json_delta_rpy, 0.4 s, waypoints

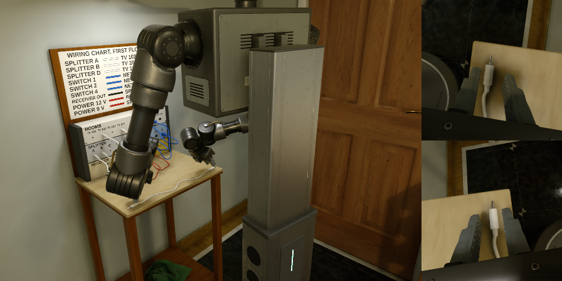R 440 -124 41, 17 -60 -78, -96 -28 0, 27. L 364 289 41, -5 40 -91, 99 11 -1, 29. Base. Camera -684 632 656, 78 -53 -35, -57 -82 -3

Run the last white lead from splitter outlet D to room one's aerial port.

{"right": {"position": {"x": 1.6, "y": -0.6, "z": -19.2}, "rotation": {"roll": -4.0, "pitch": -1.3, "yaw": -5.1}, "grip": 0.20}, "left": {"position": {"x": -1.9, "y": 0.3, "z": -19.2}, "rotation": {"roll": 4.7, "pitch": 0.0, "yaw": 5.0}, "grip": 0.19}, "base": {"forward": 0.2, "left": 0.0, "turn_left": 0.0}}
